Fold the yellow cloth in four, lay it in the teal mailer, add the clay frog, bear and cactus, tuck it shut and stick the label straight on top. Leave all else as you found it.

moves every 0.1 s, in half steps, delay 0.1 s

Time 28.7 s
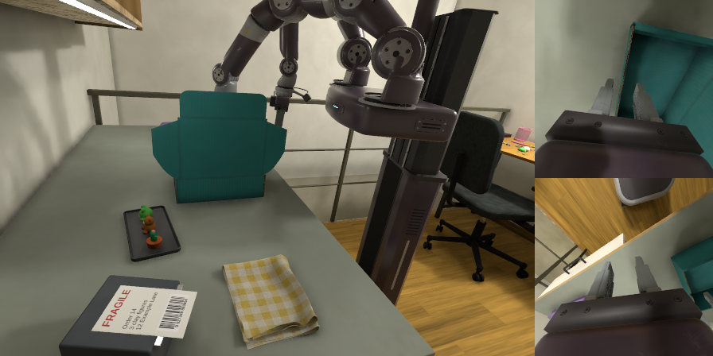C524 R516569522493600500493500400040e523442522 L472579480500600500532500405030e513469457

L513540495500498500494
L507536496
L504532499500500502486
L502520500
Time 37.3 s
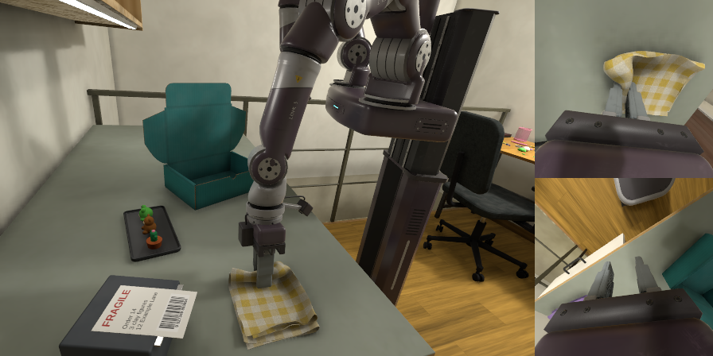C524 R516569522493600500493500400040e523442522 L507603356505599484530483406009e526482383

L502500500500500500495
hold
hold
hold
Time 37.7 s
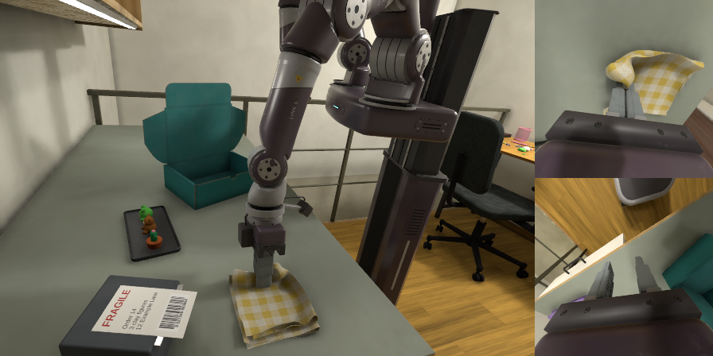C524 R516569522493600500493500400040e523442522 L507603355505599484530483406006e526482382

hold
hold
hold
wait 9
L504476499
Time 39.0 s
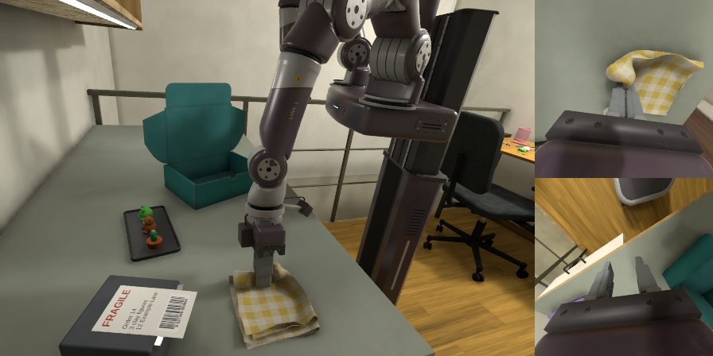C524 R516569522493600500493500400040e523442522 L507603355505599484530483406005e526482382

L507452494
L507432488507500502500
L509416485511500503500
L510404483515500502500
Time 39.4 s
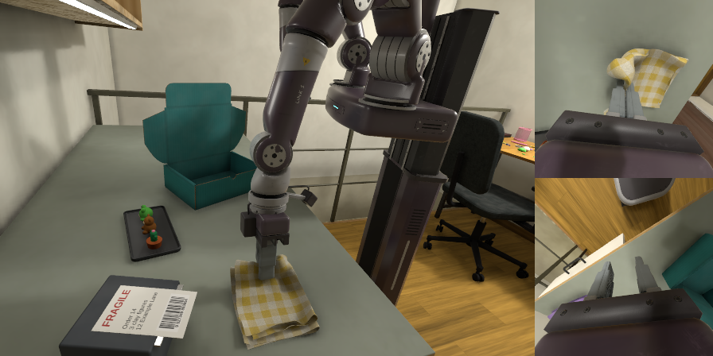C524 R516569522493600500493500400040e523442522 L508594354504599485530485406005e528473381

L507398486516500504500
L497394503516506504500
L484396527513512503500
L465410557505522503500
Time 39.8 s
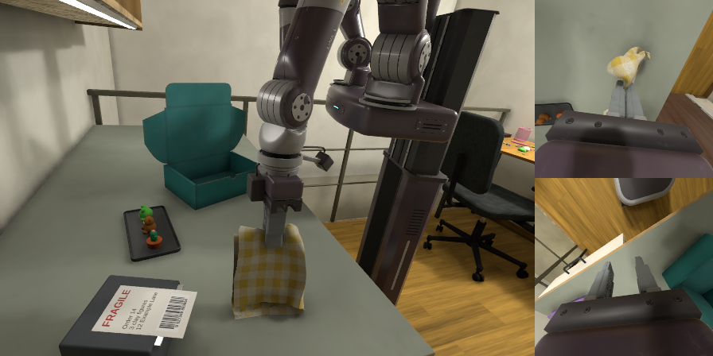C524 R516569522493600500493500400040e523442522 L509573351501600495528495404005e534455380

L453428580496532501500
L448442594492534500500
L445450599492534500500
L445452599492532502500
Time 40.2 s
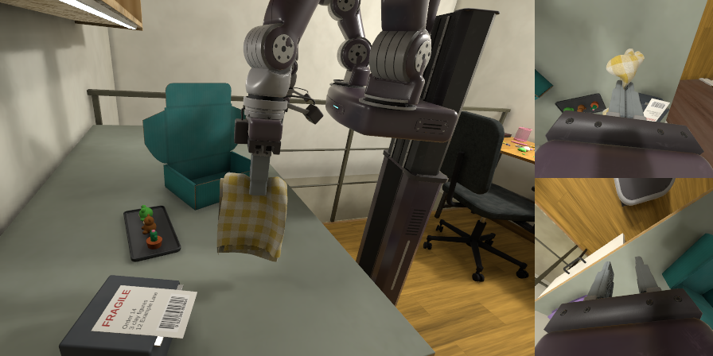C524 R516569522493600500493500400040e523442522 L500556366499600493508493401005e534443394

L445452599492532502500
L445452601492534502500
L445452601494534501500
L443456601494534501500
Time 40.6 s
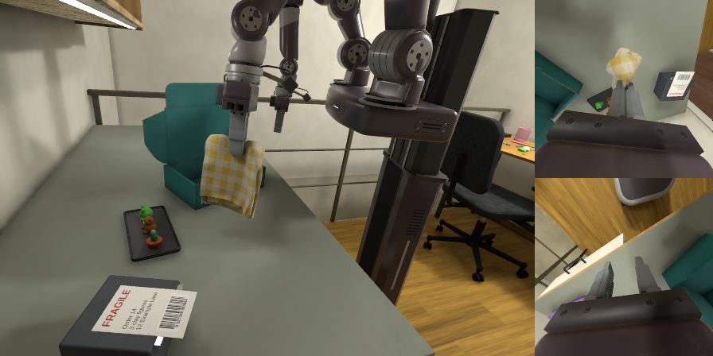C524 R516569522493600500493500400040e523442522 L488546388496599486484485402005e534437410

L442460602492534500500
L442468602492534502500
L442476602493534504500
L445486599493532504500
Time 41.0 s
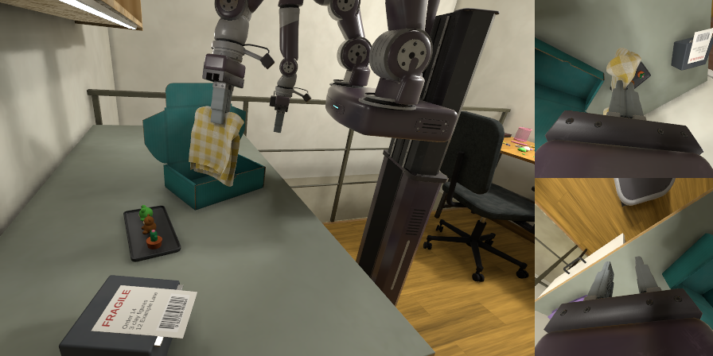C524 R516569522493600500493500400040e523442522 L476538410491598481461479411004e532435422

L445496599495530503500
L444506597495528505500
L446514594496528507500
L455516584497526505500
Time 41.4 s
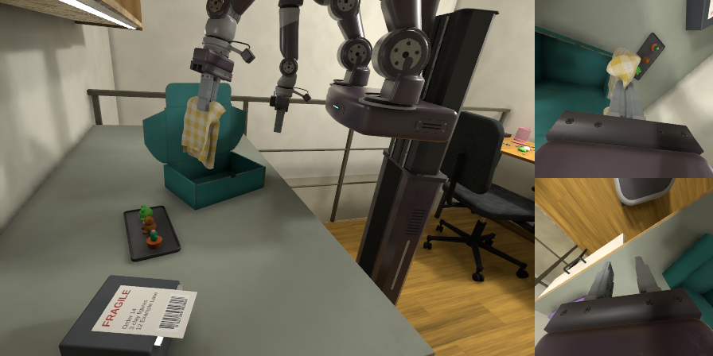C524 R516569522493600500493500400040e523442522 L464537431484596478443473423004e527439433

L464514569497522505500
L479506540499514504500
hold
L502498501
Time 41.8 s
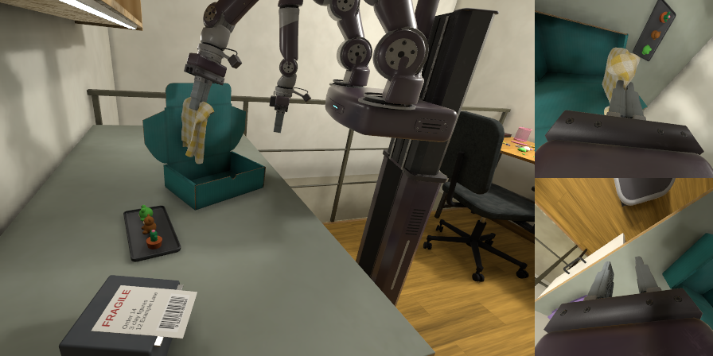C524 R516569522493600500493500400040e523442522 L456541445478595478433469433004e522444440

hold
hold
hold
hold
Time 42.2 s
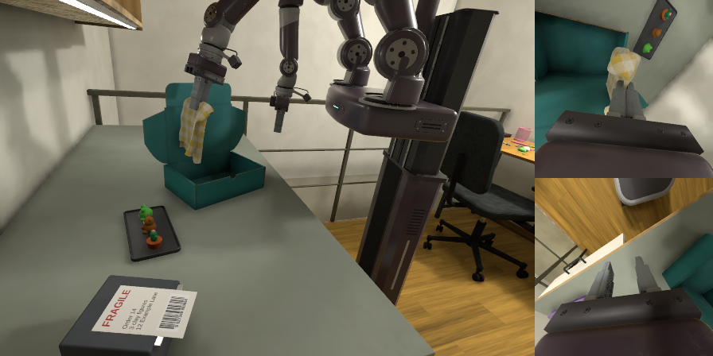C524 R516569522493600500493500400040e523442522 L456540446478595479432469433004e522444440

hold
hold
hold
hold
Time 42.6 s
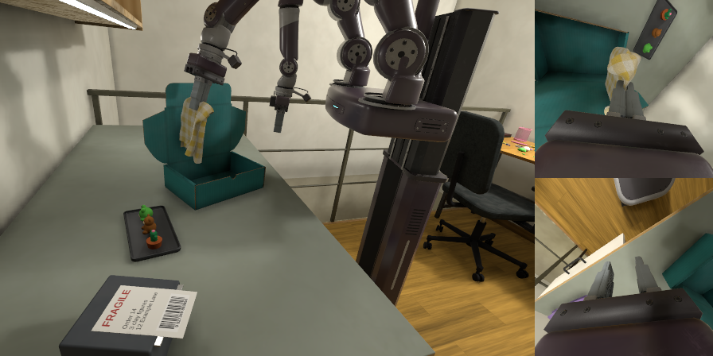C524 R516569522493600500493500400040e523442522 L456541446478595479432469433004e522444440

hold
hold
hold
L498532499501502498500
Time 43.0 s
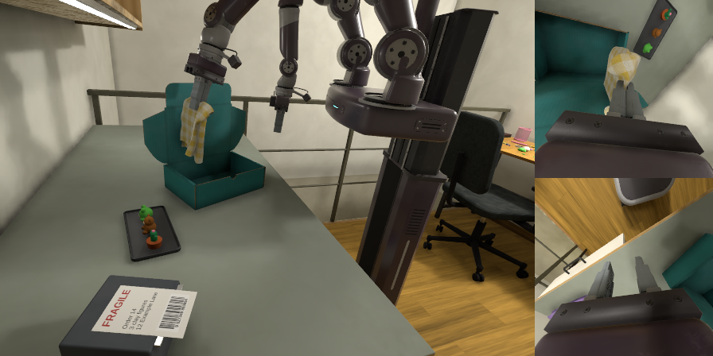C524 R516569522493600500493500400040e523442522 L456541446478595479432469433004e522444440

L495566497503504495500
L493584498505504497500
L494590500507504496500
L504588509507502494500
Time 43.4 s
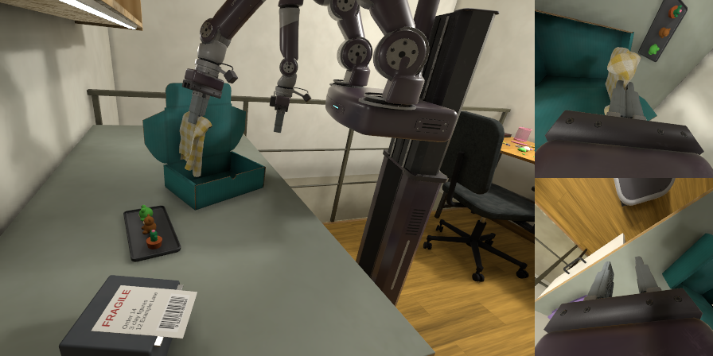C524 R516569522493600500493500400040e523442522 L455553445481596481430473434004e517451441

L520582522507502494500
L536570534509502496500
L546562544509502496500
L549558545507502494500
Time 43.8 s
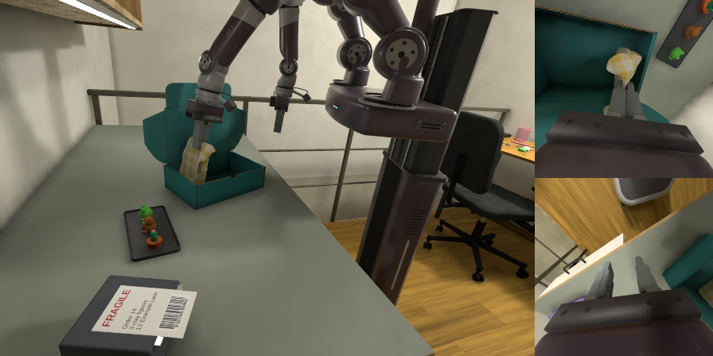C524 R516569522493600500493500400040e523442522 L458571450485598486428480433004e512462443

L546560544
L542564541
L541566537502500500500
L538564536
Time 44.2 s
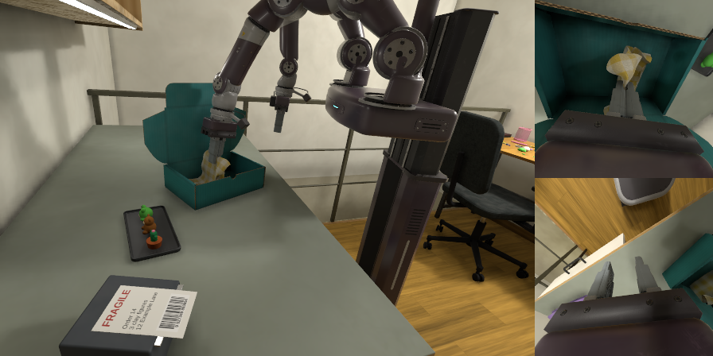C524 R516569522493600500493500400040e523442522 L468584459488599488428483433004e512470450

L538560534504500499500
L534548526512500489500
L524532521520500480519
L513516511517500485500
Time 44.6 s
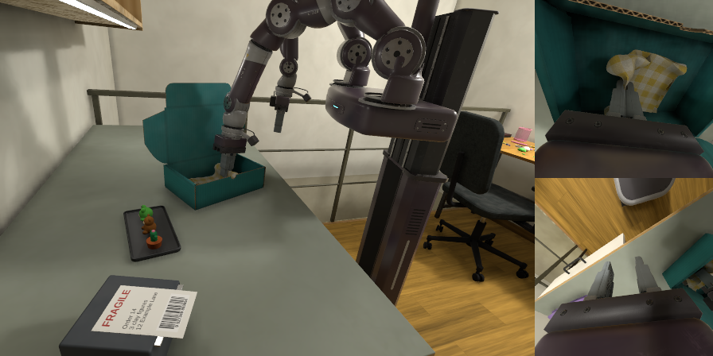C524 R516569522493600500493500400040e523442522 L476597466492599491427488432004e512479455

L508506506
L516498513
L524494521
L523478519
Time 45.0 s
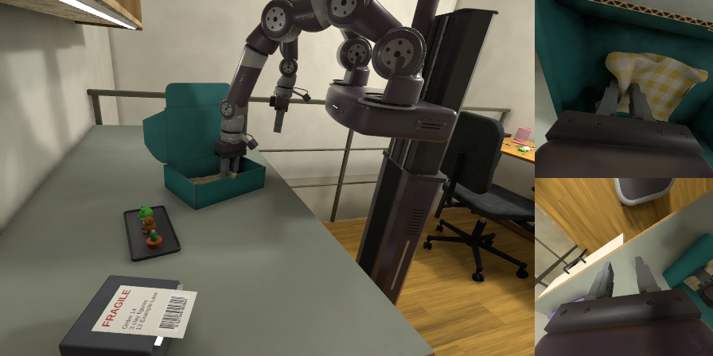C524 R516569522493600500493500400040e523442522 L479600469498600498427498432023e510481455

L516456513
L506428499
L497406482
L491402459
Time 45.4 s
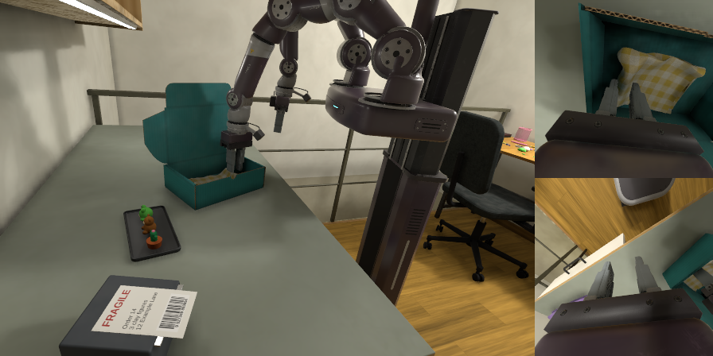C524 R516569522493600500493500400040e523442522 L482591472498600499427497432023e513472456

L488412439
L489430435
L491450442
L495472466
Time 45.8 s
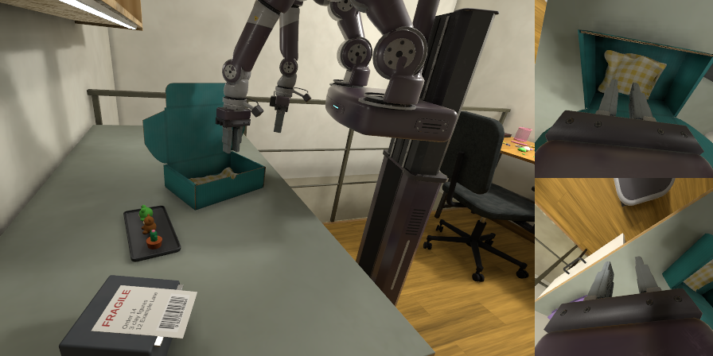C524 R516569522493600500494500400040e523442522 L479572461498600499427498432023e517456446

L501490487
hold
hold
L479506474501482504506
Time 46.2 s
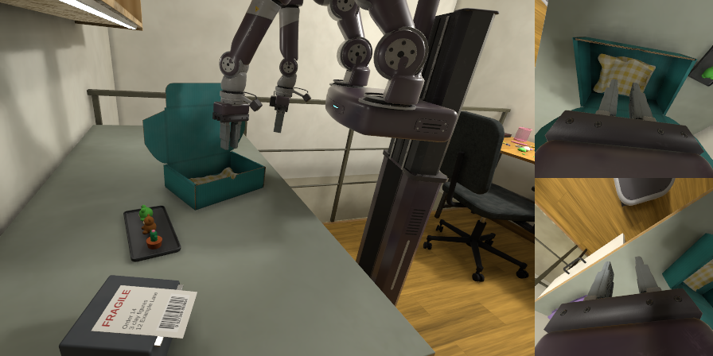C524 R516569522493600500493500400040e523442522 L479569457498600499427498432023e517454443

L458516449504460507514
L443524430507446511500
L431526417507436513509
L426526412508432514500
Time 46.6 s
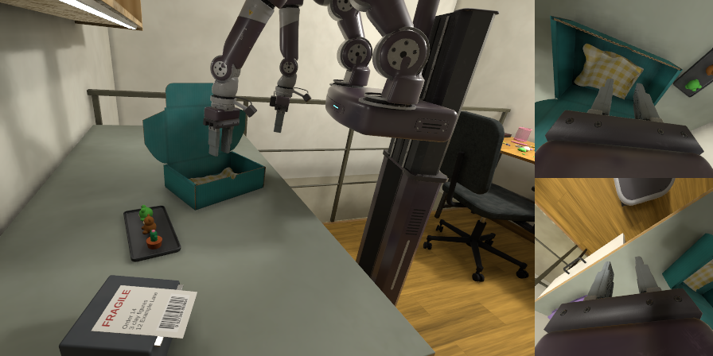C524 R516569522493600500494500400040e523442522 L470572448494600501446497416037e513458437

L426528412506432515504
L427528409502432516500
L425526408498432517505
L427526407496432516500
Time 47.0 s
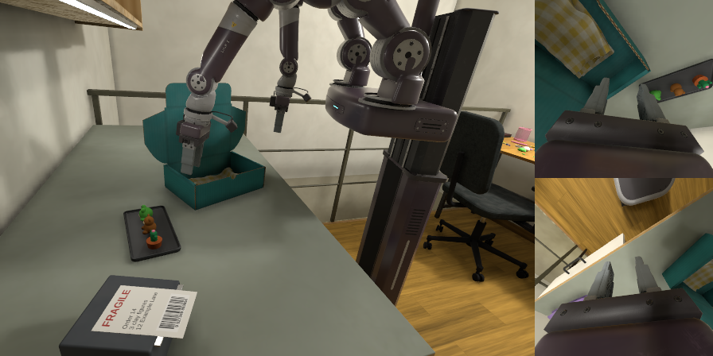C524 R516569522493600500493500400040e523442522 L453579429485599500495499400050e506467426

L430526411496434516500
L441522422498442515500
L454516440497454513500
L475506465498476509500
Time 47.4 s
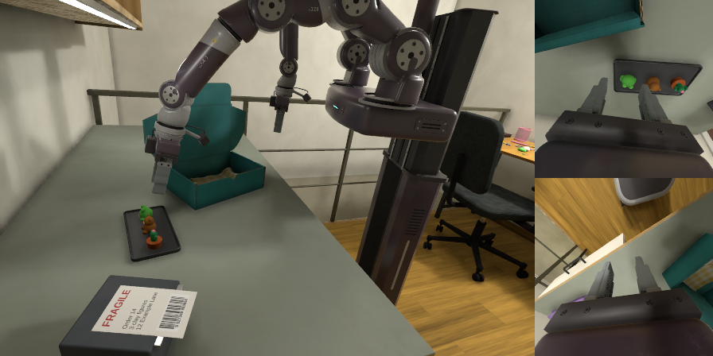C524 R516569522493600500493500400040e523442522 L438585411478597489542500409055e501480419

L493500487497492505503
hold
hold
hold
